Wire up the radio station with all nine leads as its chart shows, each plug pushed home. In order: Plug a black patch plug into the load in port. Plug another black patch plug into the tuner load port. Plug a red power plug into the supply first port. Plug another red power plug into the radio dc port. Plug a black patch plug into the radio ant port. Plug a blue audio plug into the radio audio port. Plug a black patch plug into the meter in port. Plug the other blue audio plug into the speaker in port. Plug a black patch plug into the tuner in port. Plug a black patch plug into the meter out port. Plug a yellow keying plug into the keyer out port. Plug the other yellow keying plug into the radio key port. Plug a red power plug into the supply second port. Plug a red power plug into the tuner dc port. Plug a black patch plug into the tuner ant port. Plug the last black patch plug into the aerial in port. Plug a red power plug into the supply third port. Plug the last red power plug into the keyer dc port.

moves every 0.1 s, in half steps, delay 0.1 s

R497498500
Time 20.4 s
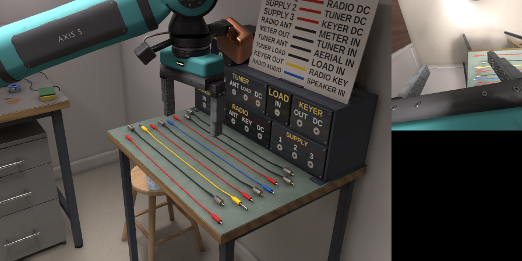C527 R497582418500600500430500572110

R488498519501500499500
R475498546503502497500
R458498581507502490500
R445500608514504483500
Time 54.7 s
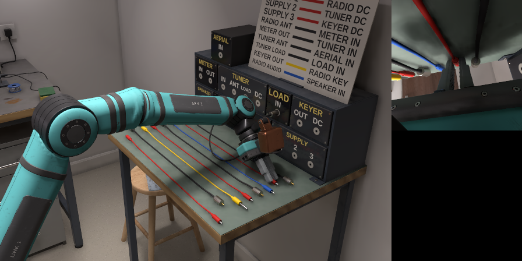C527 R556672506540568439583500555010

R497444501
R497406501
R497376498
R498356499501498498500
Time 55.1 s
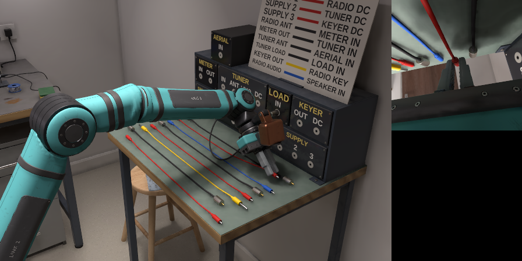C527 R556663506540568439583500555010

R498348499
R502368504507488497500
R504404508511474498500
R508446513517462497500
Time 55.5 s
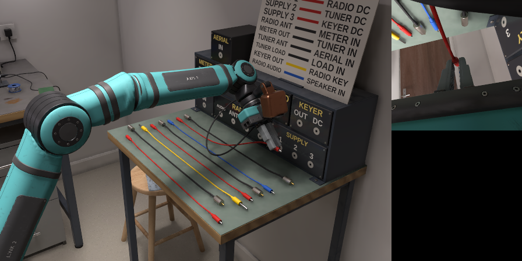C527 R556642507542569442582499558010

R511478516519456494500
R512496517521452494500
R511506518522452494500
R509508519523450495500
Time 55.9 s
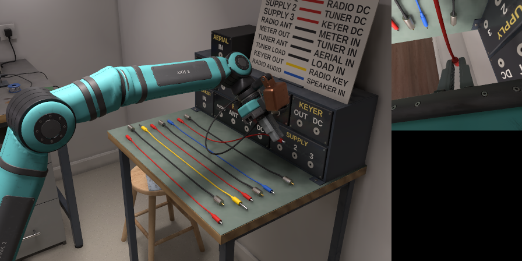C527 R558638509555573459566491574010

R508508522525452495500
R508508521524452495500
R507508522523452495500
R506508519522450494500
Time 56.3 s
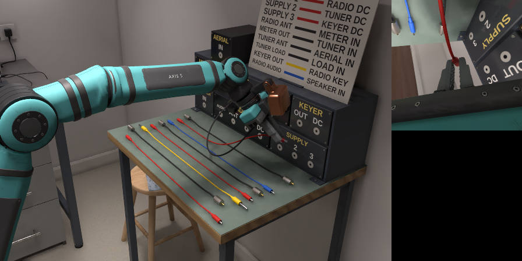C527 R560640512564575484545480587010

R506508522522450494500
R506506519524452495500
R504508520524452496500
R503506520524452496500
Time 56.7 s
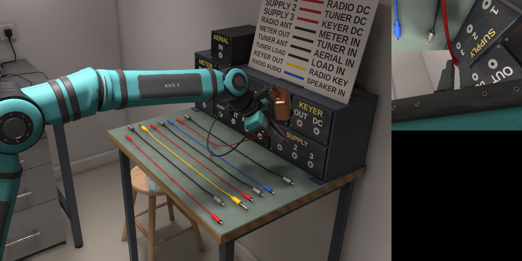C527 R561642515567574509521469593010

R502506520524452495500
R503506520524452495500
R501506520522452495500
R502504518522452494500
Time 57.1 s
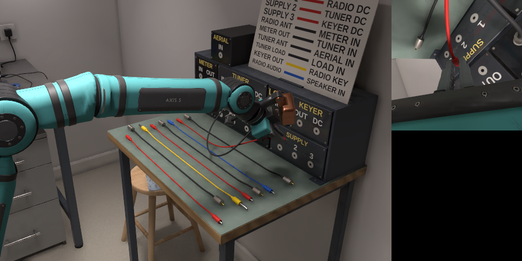C527 R562643519562570535497458591010

R501504518523452494500
R499504518523452495500
R498504518524452495500
R494520529522454496500
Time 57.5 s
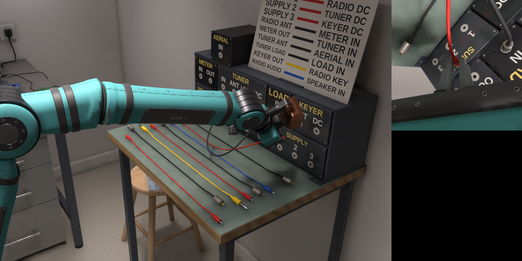C527 R562644521552563557474448581010

R487542546519460494500
R484568565515470496500
R486586578
R491588576
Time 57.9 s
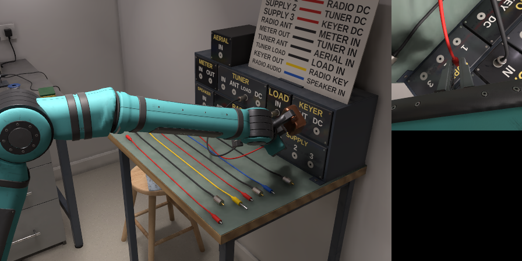C527 R561651528540556572457442569010

R497572567
R500550548
R501526527
hold
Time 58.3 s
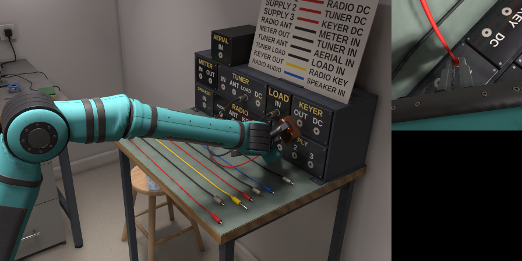C527 R561663538539555574455441567010

hold
hold
hold
hold
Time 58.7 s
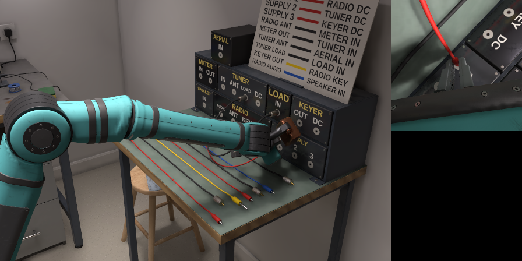C527 R561664539539555574455441567010

hold
R496496502
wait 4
R502496501
R507498504500498500500
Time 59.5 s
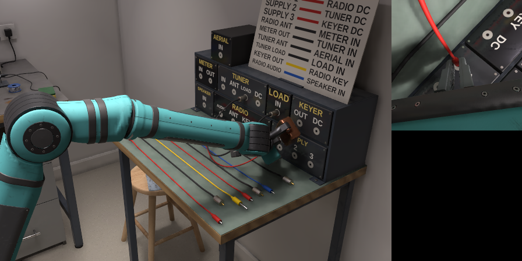C527 R561664540539555574455441567010

R512498508
R513498509
R512496508
R511496509
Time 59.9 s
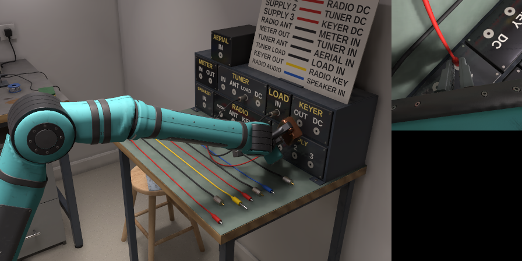C527 R563664540538555574455441567010

R512498508
R515498510
R517500511
R518500512
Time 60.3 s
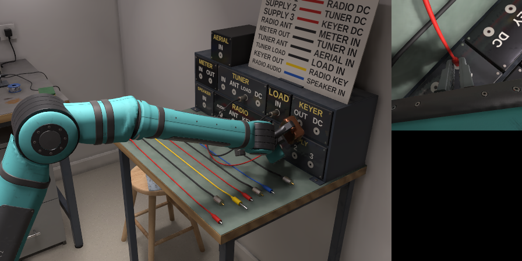C527 R564664541537556574455441567010

hold
hold
R504498505
R501498503
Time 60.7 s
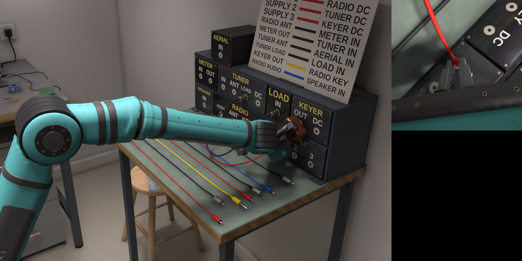C527 R565664542537556574455441567010

R499496502
hold
hold
hold
R497496501500500500500
